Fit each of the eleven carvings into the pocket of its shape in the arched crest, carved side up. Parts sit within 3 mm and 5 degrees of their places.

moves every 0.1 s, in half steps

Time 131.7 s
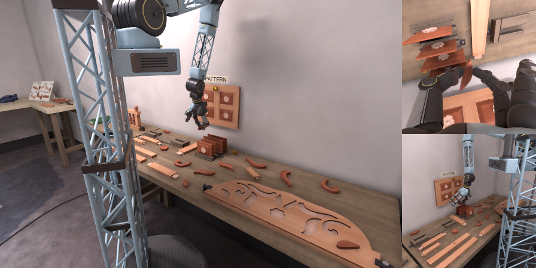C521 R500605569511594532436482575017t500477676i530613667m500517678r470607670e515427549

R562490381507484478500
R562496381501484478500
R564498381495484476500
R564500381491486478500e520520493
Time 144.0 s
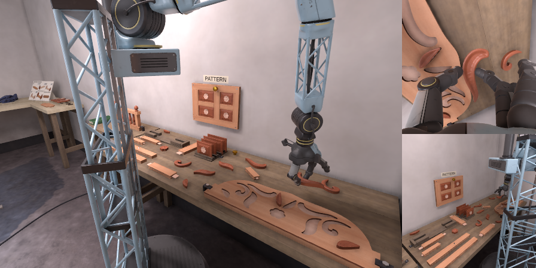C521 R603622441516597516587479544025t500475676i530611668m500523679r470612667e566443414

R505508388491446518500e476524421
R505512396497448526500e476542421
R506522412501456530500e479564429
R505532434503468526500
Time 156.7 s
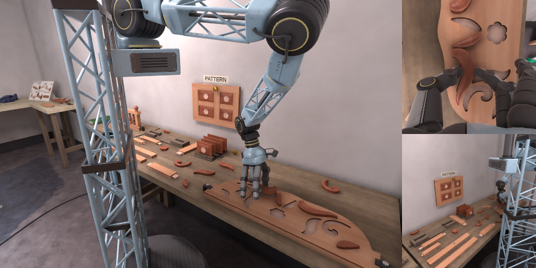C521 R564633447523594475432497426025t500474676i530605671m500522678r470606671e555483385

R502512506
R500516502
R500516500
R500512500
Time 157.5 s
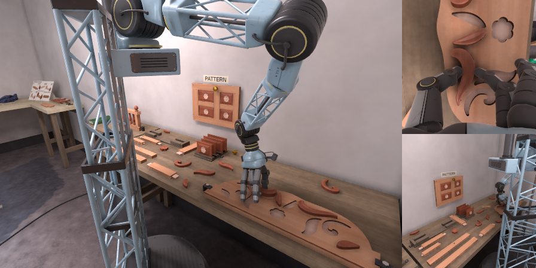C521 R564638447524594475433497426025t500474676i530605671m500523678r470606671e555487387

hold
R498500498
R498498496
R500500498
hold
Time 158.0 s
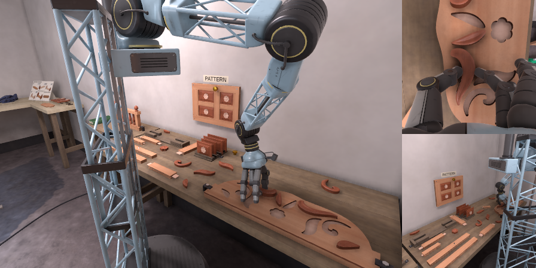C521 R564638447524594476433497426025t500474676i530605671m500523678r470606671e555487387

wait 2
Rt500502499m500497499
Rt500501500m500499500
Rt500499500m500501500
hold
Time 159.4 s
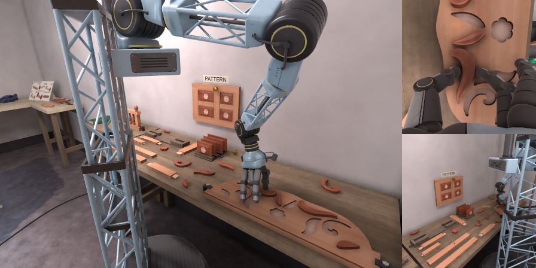C521 R564638447524594476433497426036t500468676i530605671m500527678r470606671e555487387

R500482500t500497500i500502499m500503500r500502499
R500460500t500493500i500511493m500506500r500510493
R500438502500494496500t500495500i500513492m500507500r500513490
R498430508502484492500t500498500i500513491r500513490e497444486
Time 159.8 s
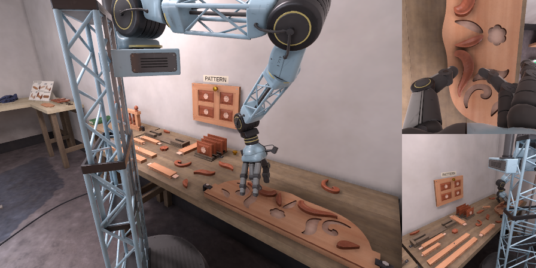C521 R564628448526594477436499423047t500463676i530617664m500533679r470616664e555480386

R499438522503460484500i500509493r500510492e498454492
R498452536501438476500i500506495e504468502
R492466548495422474500r500503497e515480519
R487476555489416474500i500502498
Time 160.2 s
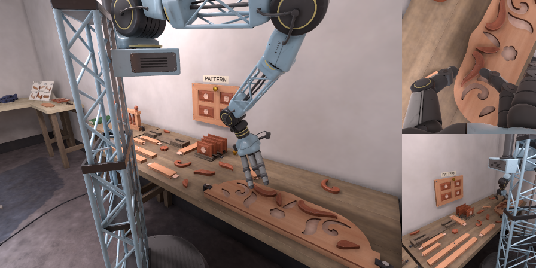C521 R563618456548587494479505402048t500463676i530624657m500534679r470623658e557472387

R481484557483414479500r500501499
R477492557475414483500
R471496557471418487500i500503497
R467498556468420492500
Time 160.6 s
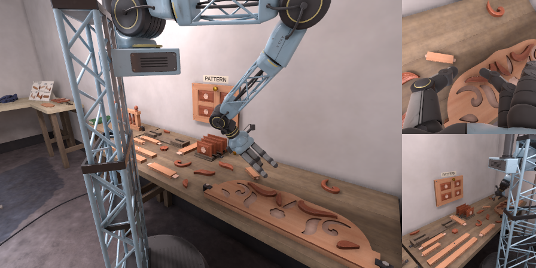C521 R558616469556582512541485410048t500463676i530622660m500534679r470624657e566468406

R460498550468424496500
R456498546468428498500
R452500544470430495500
R448500544470428495500
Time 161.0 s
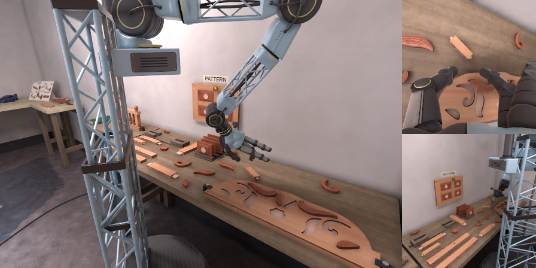C521 R549616478551583522577467445048t500463676i530622659m500534679r470624657e573463434

R446500541470430493500e509492612
R444500539472432493500e501500604
R440502535474434495500e496496624
R438504535476430499500
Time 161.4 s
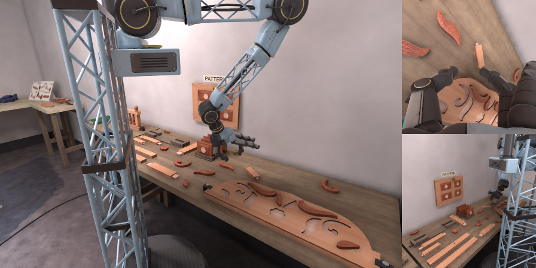C521 R534616487540587529590457506048t500463676i530622659m500534679r470624657e574462461

R434506535474428503500e483484611
R431508533474426509500e482472587
R429512529475424517500e483462565
R427516531475424525500e481456559
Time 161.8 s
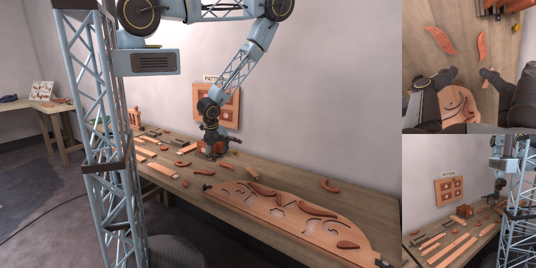C521 R521618493520593530576466555048t500463676i530622659m500534679r470624657e571457481

R427522531475426531500
R435528527478432533500
R447538523479444531500
R465544516483462525500
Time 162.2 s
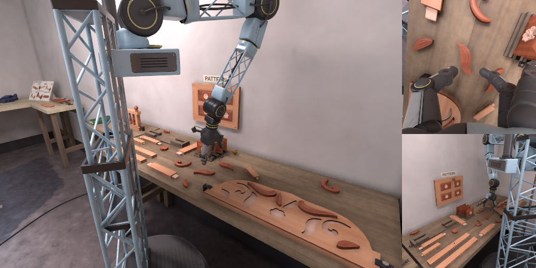C521 R506625499487598515543491590048t500463676i530622659m500535679r470624657e563453501

R482544507491482514500
R494536502
R500520500
hold
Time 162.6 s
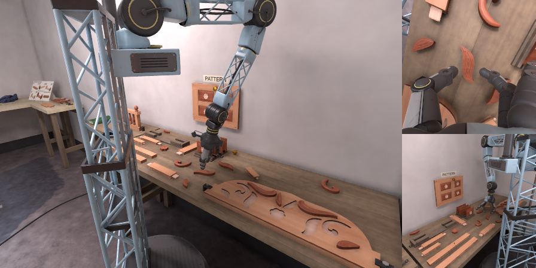C521 R503632499480597510535498594048t500463676i530622659m500535679r470624657e562459505

hold
R498510500
R496524500
R494540502
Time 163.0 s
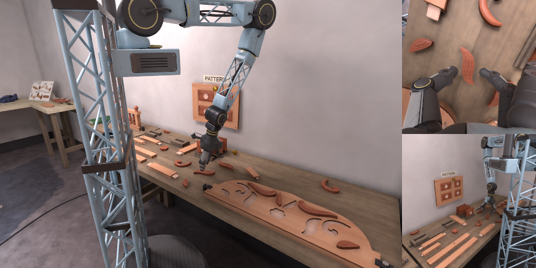C521 R503636500480597510536498593048t500463676i530622659m500535679r470624657e562462505

R494548502500498500500
R496540500
R500528500
R500514500
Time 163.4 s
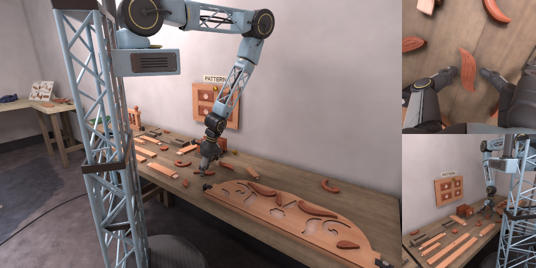C521 R502644500480597510535498594048t500463676i530622659m500535679r470624657e562470507

hold
hold
Rt500502500i500502498m500497499
Rt500505500m500494499
hold
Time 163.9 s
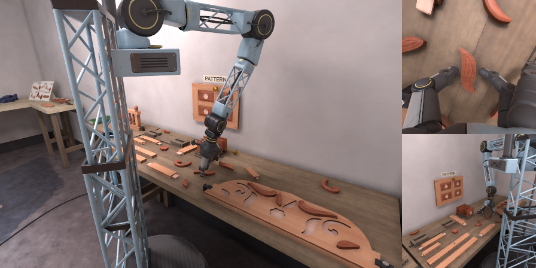C521 R502644500480597510535498594042t500466676i530621660m500531678r470624657e562471507

Rt500505500i500503497m500496500
Rt500505500m500496500
Rt500505500m500496500
Rt500505500m500496500
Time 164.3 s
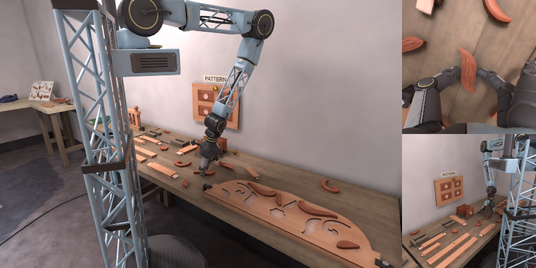C521 R502644500480597510535498594033t500470676i530621661m500527678r470624657e562471507

Rt500500501m500501500
Rt500502499i500502498m500496499r500497502
Ri500499500r500495505
R500496500t500503499i500499501m500494499r500494505
R500482500i500499501m500495499r500493505
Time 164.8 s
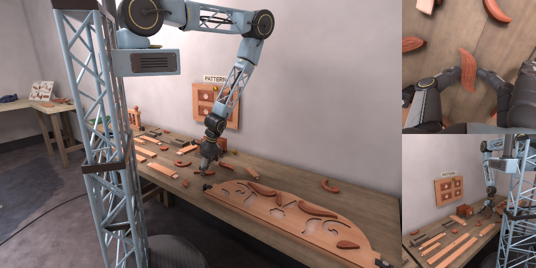C521 R502643500480597510535498594032t500471676i530617664m500526678r470621661e562471507

R500462498r500494504
R504438494502504498500r500494504
R507424488504512494500i500499500
R522428465509532484500
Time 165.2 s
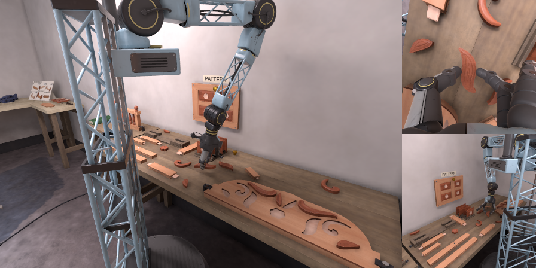C521 R503633499481598511537496593031t500471676i530617663m500526678r470613665e562459505

R535440440515554473500
R548458420517570471500i500495503r500498501e541516394
R556474409517580473500e529536427
R560488409513582481500e518538449
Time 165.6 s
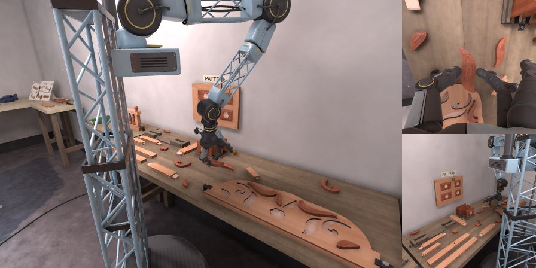C521 R513621484510596524574476562031t500471676i530613666m500526678r470610667e570460486

R564496407512582489500e512528461
R564498409512578495500e512514453
R560502415512572497500e518504411
R556502419510568500500e518490377
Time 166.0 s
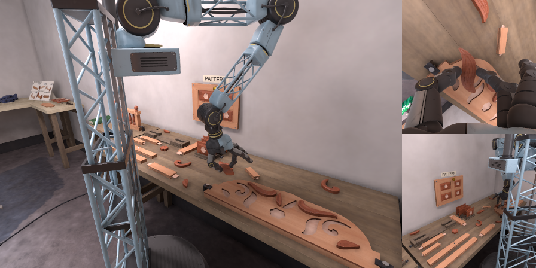C521 R526620467526594522594470516031t500471676i530611667m500526678r470610667e573462472

R554504421510564502500
R554502423510562506500
R553506425513558511500
R555510429513554519500
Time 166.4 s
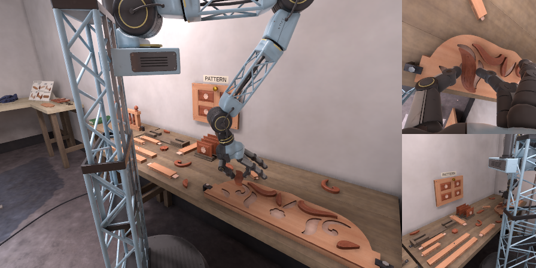C521 R539622448531594514589476463031t500471676i530611667m500526678r470610667e574456442

R553514431515552525500e476450381
R545524442513542525500e477468403
R534536456511530522500
R519540475507518514500
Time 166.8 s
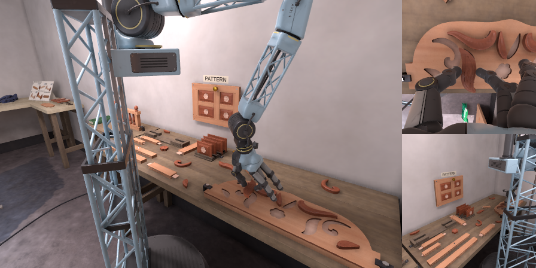C521 R549627436519597515575496434031t500471676i530611667m500526678r470610667e569450419

R506538492
R500526500
R500510502
hold
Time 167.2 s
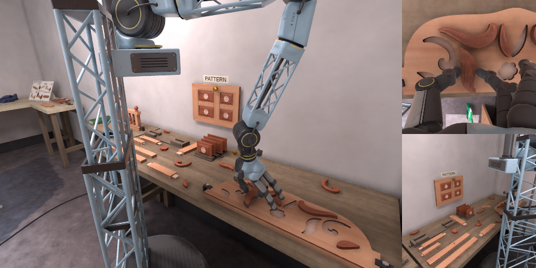C521 R550633435517597515573498432031t500471676i530611667m500526678r470610667e569455415

hold
R498502502498500500500
R498506504
R498512504
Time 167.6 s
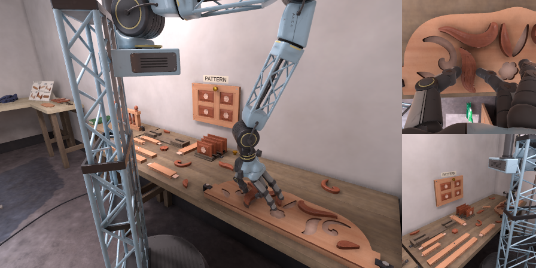C521 R549634435517597515573498432031t500471676i530611667m500526678r470610667e569455417

R498516500
R500514500
R500512500
R500508500
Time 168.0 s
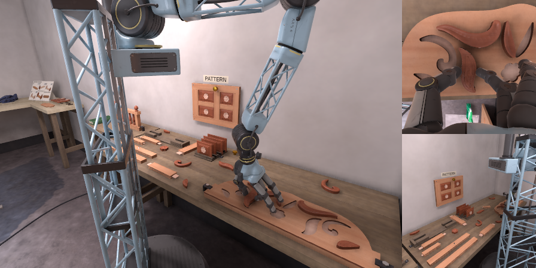C521 R549637435517597515573498432031t500471676i530611667m500526678r470610667e570459417

R500506500
hold
hold
hold
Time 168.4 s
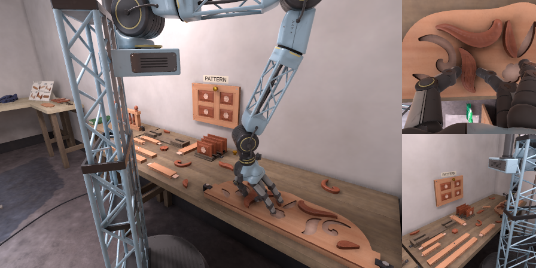C521 R549638435517597515573498432031t500471676i530611667m500526678r470610667e570459417

Rm500497499
Rt500501500m500499500
Rt500499500m500501500
hold
Rt500498500m500501500
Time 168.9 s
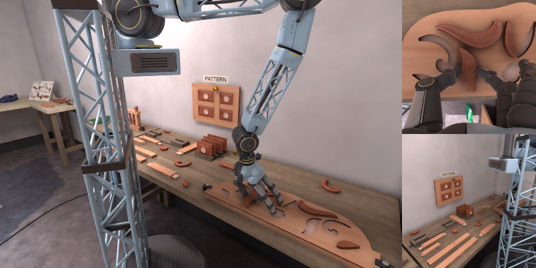C521 R549638435517597515573498432033t500471676i530611667m500528678r470610667e570459417

Rm500501500
Rt500496500m500503500
Rt500492500i500504497m500507500r500505497
Rt500491500i500509494r500509494
